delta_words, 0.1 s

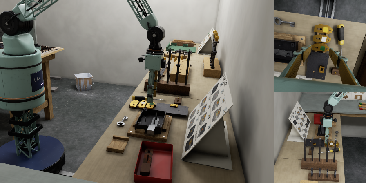R 103 522 1317, -1 100 -1, 23 1 97, 84. Base. Camera 1362, 1 35 93, 100 -4 0

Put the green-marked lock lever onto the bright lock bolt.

R down 14 away 1 tipaway 1 B500500500
